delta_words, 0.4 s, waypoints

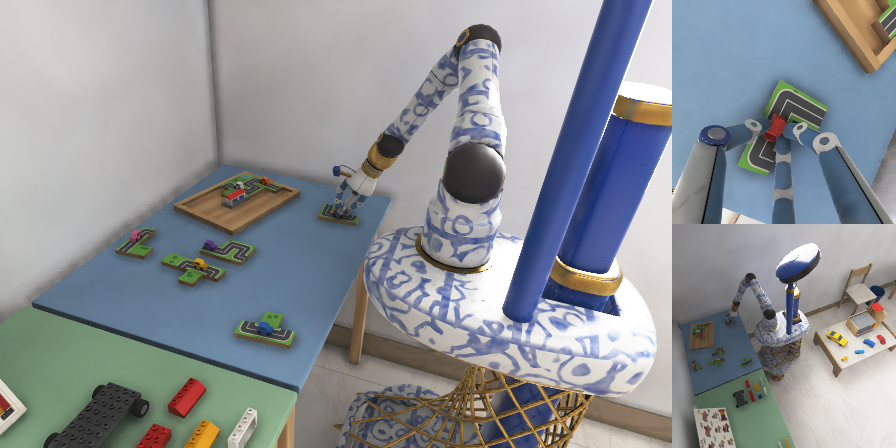R 62 663 1199, -46 88 11, 24 0 97, 11, tips 0 -26 147, 7 3 148, -6 3 148. Base. Camera 1436, 4 51 86, 100 -7 0

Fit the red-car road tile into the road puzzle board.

R right 0 open 5t500515494i478488484m522488484 B500500500
